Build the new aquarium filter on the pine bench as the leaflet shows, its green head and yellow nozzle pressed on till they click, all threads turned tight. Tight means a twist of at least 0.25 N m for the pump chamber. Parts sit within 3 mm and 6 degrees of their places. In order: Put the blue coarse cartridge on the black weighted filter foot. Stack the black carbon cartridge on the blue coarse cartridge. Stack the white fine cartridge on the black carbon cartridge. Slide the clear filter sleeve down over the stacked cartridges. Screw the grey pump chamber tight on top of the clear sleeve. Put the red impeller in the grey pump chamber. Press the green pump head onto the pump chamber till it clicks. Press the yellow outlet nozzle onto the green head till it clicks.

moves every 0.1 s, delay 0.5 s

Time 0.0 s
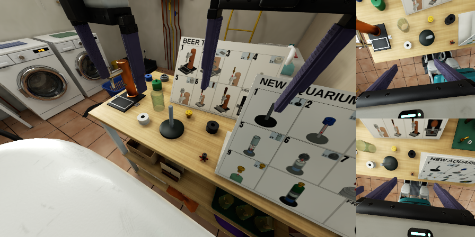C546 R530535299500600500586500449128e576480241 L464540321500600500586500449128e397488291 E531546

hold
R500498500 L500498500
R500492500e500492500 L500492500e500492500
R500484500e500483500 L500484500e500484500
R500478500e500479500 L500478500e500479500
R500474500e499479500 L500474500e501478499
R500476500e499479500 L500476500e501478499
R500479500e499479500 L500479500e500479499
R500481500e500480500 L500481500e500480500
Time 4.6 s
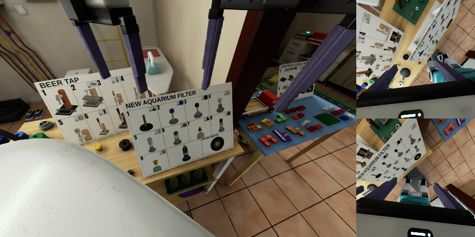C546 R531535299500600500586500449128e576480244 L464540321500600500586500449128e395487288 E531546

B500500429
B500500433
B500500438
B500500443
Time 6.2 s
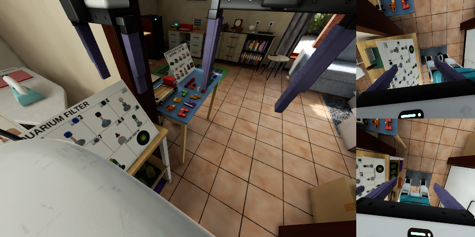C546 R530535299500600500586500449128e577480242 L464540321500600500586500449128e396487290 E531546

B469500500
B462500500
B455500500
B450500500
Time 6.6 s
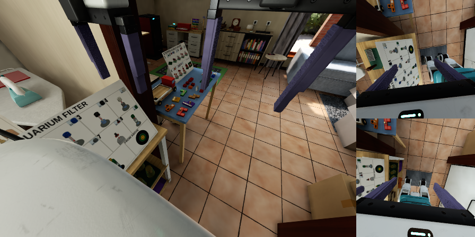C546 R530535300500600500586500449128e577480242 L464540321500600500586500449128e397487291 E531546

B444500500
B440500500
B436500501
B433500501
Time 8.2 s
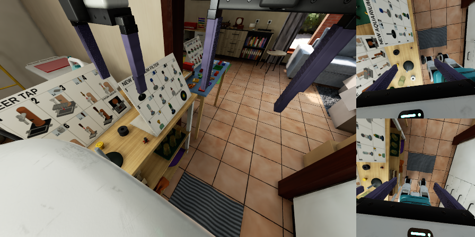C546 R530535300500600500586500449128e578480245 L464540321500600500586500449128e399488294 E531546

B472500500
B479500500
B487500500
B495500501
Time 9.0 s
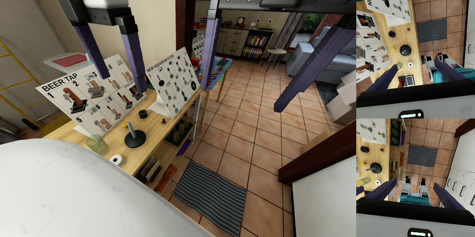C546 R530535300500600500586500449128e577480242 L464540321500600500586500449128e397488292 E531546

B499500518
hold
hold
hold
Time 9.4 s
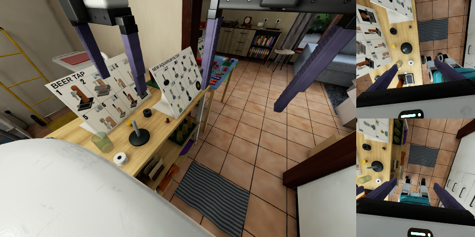C546 R530535300500600500586500449128e577480240 L464540321500600500586500449128e397488292 E531546

hold
hold
E514496
E541488
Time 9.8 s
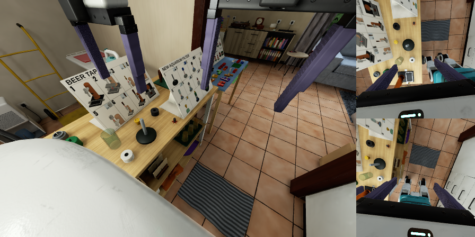C546 R530535299500600500586500449128e576480242 L464540321500600500586500449128e396488291 E531546

E575478
E605469
E622464
E622463
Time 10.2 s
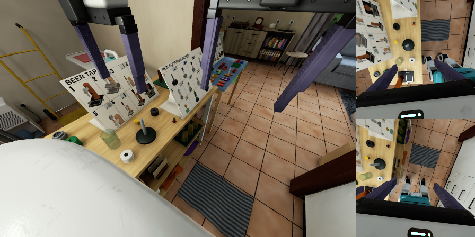C546 R530535299500600500586500449128e576480241 L464540321500600500586500449128e397488291 E531546

E606468
E574478
hold
hold
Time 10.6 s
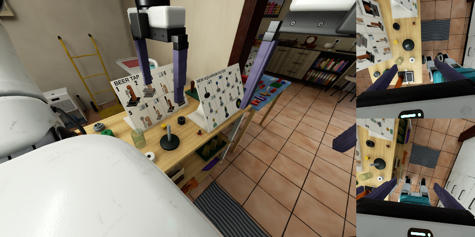C540 R551537285500600500565500424128e576482215 L495542327500600500565500424128e422490320 E550540

hold
hold
hold
hold
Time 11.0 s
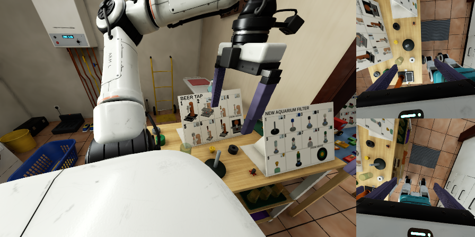C533 R570540257500600500527500404128e564485184 L537545319500600500527500404128e468493344 E575533

hold
L500505504500498500500
L499513509500495500500
L497523518500490500500
L495531525500486500500
L492536529500483500500
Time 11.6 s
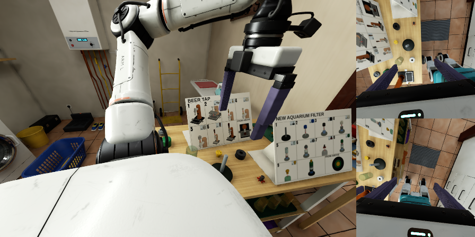C533 R571540255500600500524500403128e562485181 L540545318500600500524500403128e472493345 E577532

L489536531500482500460
L485533530500482500460e482539514
L482530528501483500460e478534508
L480526524501485500500e474517498
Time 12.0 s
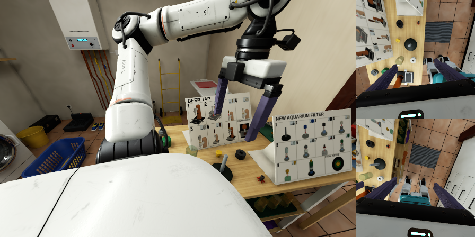C532 R571540255500600500524500403128e562485182 L540551322500600500532500405128e470497347 E577532

L479522521501486501500e470497489
L476520521501486501460e469487483
L471520524501484500478e465486478
L465521527501483500500e464490476
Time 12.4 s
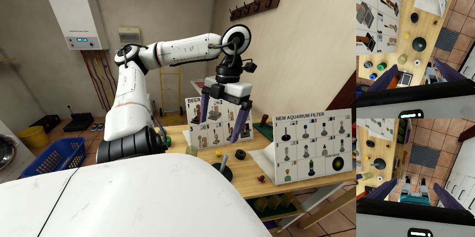C533 R571540255500600500524500403128e562485181 L534568336500600499558499419128e464513355 E577532

L461521527500482501500
L458521526500481501500
L458521526501481500500
L458520527501482500500
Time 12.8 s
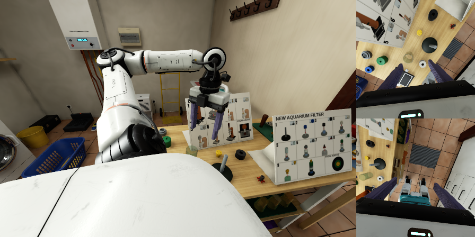C532 R571540255500600500524500403128e562485181 L524578346500600499575499433086e451516351 E577532

L458520527500482501500
L458520527500482501500
L458520527501481501500
L458520527501481501500
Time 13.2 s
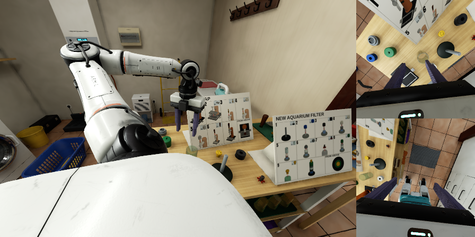C533 R571540255500600500524500403128e562485181 L509586356500600499589499454067e436511340 E577532

L458520527500482500500
L459520527500482500500
L458520526501481501500
L459520526501482501500
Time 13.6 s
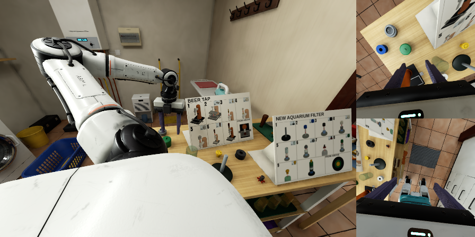C533 R571540255500600500524500403128e562485181 L489596369501600499599499483067e428509331 E577532

L462519525501483501500
L467519522501484501500
L478518514500488500500
L491514506500492500500
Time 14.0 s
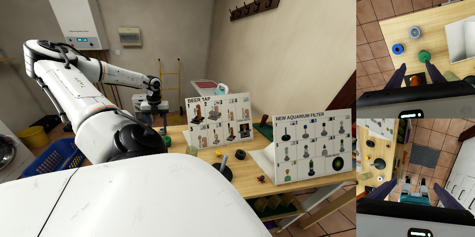C533 R571540255500600500524500403128e562485181 L470605381501600499599499512067e425510328 E577532

L498508502
hold
hold
hold
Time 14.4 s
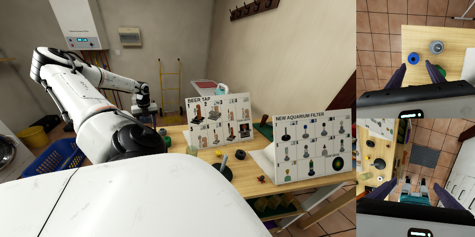C533 R571540255500600500524500403128e562485181 L454614391500600500593500536067e424514330 E577532

hold
hold
hold
L500505500
L499512500
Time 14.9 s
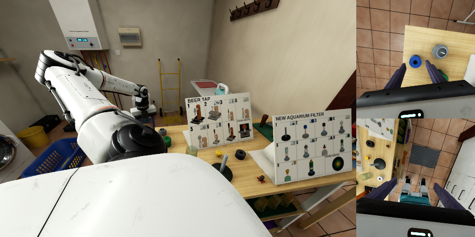C533 R571540255500600500524500403128e562485181 L453617392500600500591500541067e425516331 E577532

L499520500
L499524500
L500521500
L500514500
L500507500
L500502500
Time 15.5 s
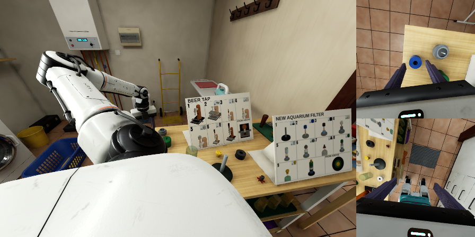C532 R571540255500600500524500403128e562485181 L453619392500600500591500541067e425517332 E577532

hold
L500500500501500500475
hold
hold
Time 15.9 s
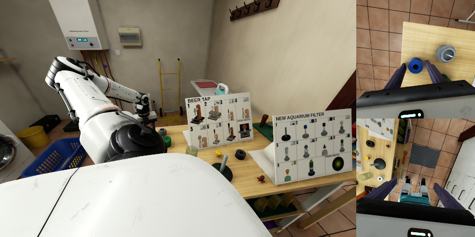C533 R571540255500600500524500403128e562485181 L453628392500600500591500541067e426520335 E577532

hold
hold
hold
hold
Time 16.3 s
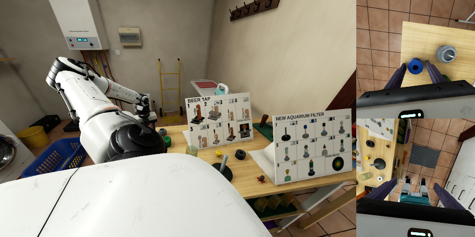C533 R571540255500600500524500403128e562485181 L453629392500600500591500541067e426520335 E577532

hold
L500493500500500500495
L501484499
L505472497499499500500
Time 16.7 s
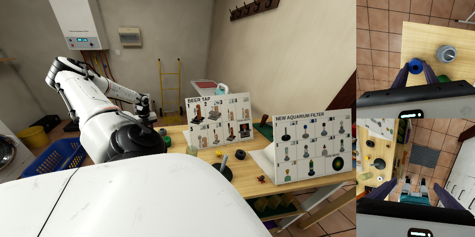C533 R571540255500600500524500403128e562485181 L453629392500600501591500541045e426520335 E577532

L512463493
L523463486500499500500
L533468480500499500500
L540476476499499500500
L544484474499499500500
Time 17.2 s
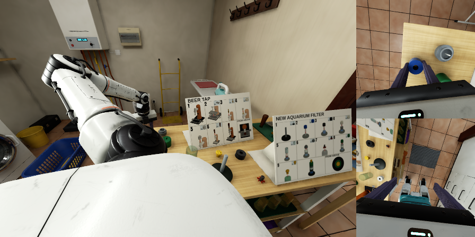C533 R571540255500600500524500403128e562485181 L453624391500600501591500541045e426518333 E577532

L545487473
L545487473499499499500
L545487473499498499500
L545487473
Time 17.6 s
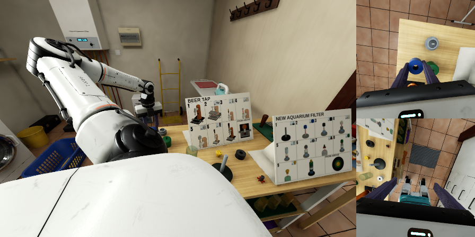C532 R571540255500600500524500403128e562485182 L465609385500600501591500542045e426509329 E577532

L545487473500499499500
L545487474e515503516
L546487474499499499500
L545488473
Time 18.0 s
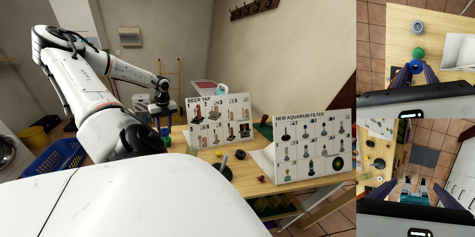C533 R571540255500600500524500403128e562485182 L482603375499600500590500544045e431504330 E577532

L545488473500499500500
L545487473500499500500
L545487474499499499500
L545487475e537517524
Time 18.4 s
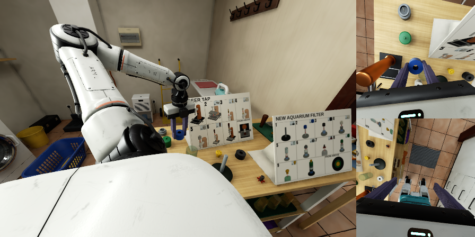C532 R571540255500600500524500403128e562485182 L504597362500600501589500546045e437503336 E577532

L540490477500499499500e537516520
L535492480500499499500e535508513
L532496482e534488502
L532508482e536478496
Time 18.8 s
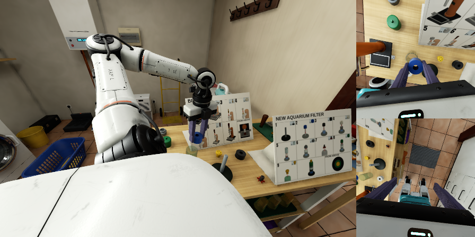C532 R571540255500600500524500403128e562485181 L524591350499600501588501547045e449506346 E577532

L530519483
L520520489
L510515495499499498500
L504507499
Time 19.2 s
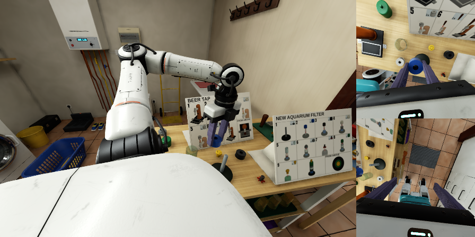C533 R571540255500600500524500403128e562485181 L538587341499600501588501548045e466512355 E577532

L501502500
hold
hold
hold
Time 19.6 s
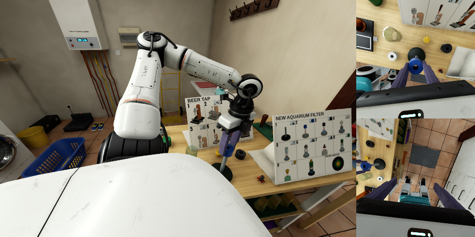C532 R571540255500600500524500403128e562485182 L550593335499600500587501548045e481505353 E577532

hold
hold
hold
hold
hold
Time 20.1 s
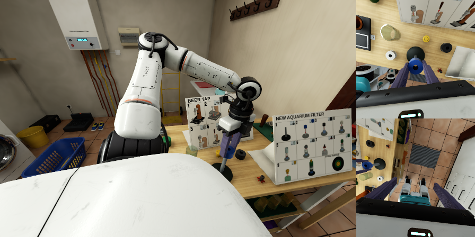C533 R571540255500600500524500403128e562485181 L551595334500600500587500549045e482505353 E577532

L500503501
L500507501
L500510501
L499513500
L500520500
L500529500
L500535500
L500536500
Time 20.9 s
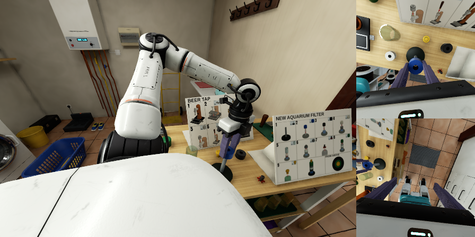C533 R571540255500600500524500403128e562485181 L551597335500600500587500549045e482505354 E577532

L500534500
L500531500
L500523500
L500513501
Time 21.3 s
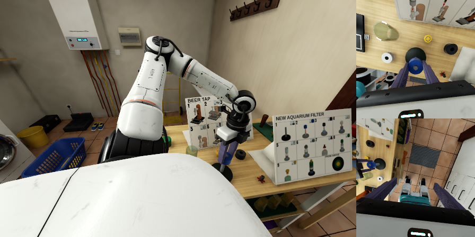C532 R571540255500600500524500403128e562485182 L551605334500600500587500549045e485507355 E577532

L500505501
hold
hold
L500500500500500500518
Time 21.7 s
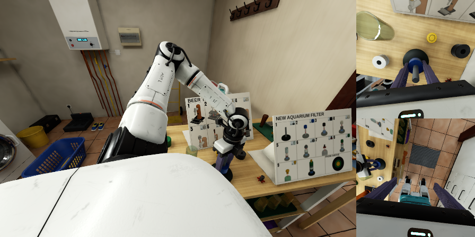C532 R571540255500600500524500403128e562485181 L551622334500600500587500549045e492511355 E577532

hold
hold
hold
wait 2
L500493500
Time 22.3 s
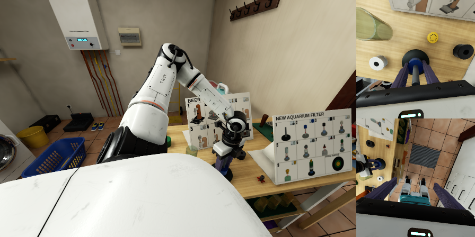C532 R571540255500600500524500403128e562485182 L551624335500600500587500549045e494512356 E577532

L500484500500499500500
L500471500501498500500
L500459500500497501500
L501451500500496501500
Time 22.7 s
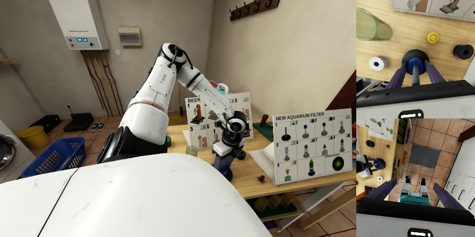C533 R571540255500600500524500403128e562485181 L551624334500600500587500549063e494512356 E577532

L502449502500495500500
L507453506500495500500
L513461510500494501504
L523481517500495501500
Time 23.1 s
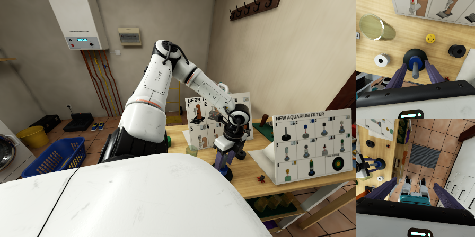C533 R571540255500600500524500403128e562485181 L551617334501600500586499550063e490510355 E577532

L530504522500497501500
L533522524500498500500
L533532524
L532537524501498499500
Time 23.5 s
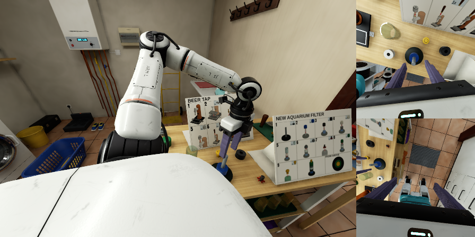C532 R571540255500600500524500403128e562485181 L553593336501600500582499557063e483505353 E577532

L532538524
L530537523500499499500
L527533520500499499500
L521521516
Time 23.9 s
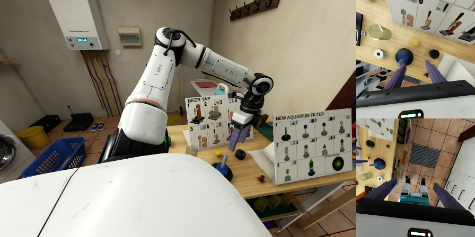C533 R571540255500600500524500403128e562485181 L566596346499600500579501561067e494503351 E577532

L515509511
L508503506
hold
hold
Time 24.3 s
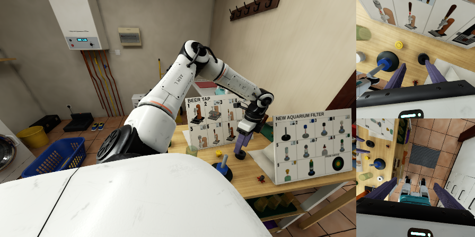C533 R571540255500600500524500403128e562485181 L579612355499600499578501563067e510511350 E577532

hold
hold
hold
hold
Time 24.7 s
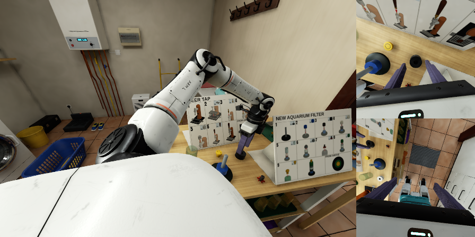C532 R571540255500600500524500403128e562485181 L584616359500600500578501563067e518516349 E577532

L500505500
L500512500
L500520500
L501525500
L500522500
L500515500
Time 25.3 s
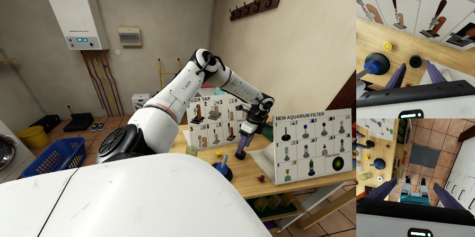C533 R571540255500600500524500403128e562485181 L584616359500600500578500563067e518516349 E577532

L500507500
hold
hold
L500500500500500500475
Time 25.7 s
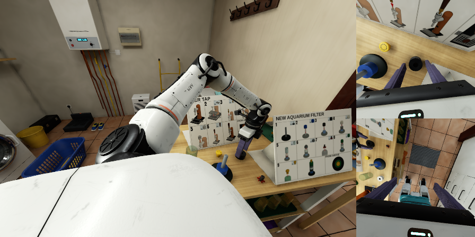C533 R571540255500600500524500403128e562485181 L584624359500600500578500563067e520520349 E577532

hold
hold
hold
hold
hold
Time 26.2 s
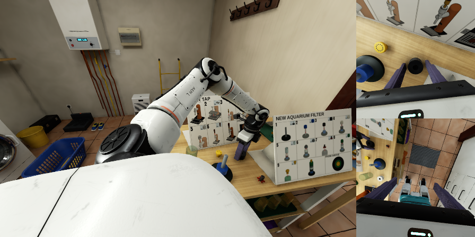C533 R571540255500600500524500403128e562485181 L584628359500600500578500563067e521522349 E577532

hold
L500500500500500500495
hold
hold
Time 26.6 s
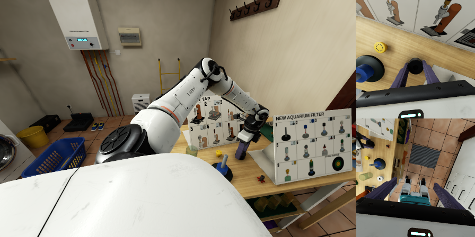C533 R571540255500600500524500403128e562485181 L584629359500600500578500563045e521522348 E577532

L500492500
L498483499
L491472494
L483463487
L476459481
L470460478e463476505
L466462476e460480505
L465464475e460483503
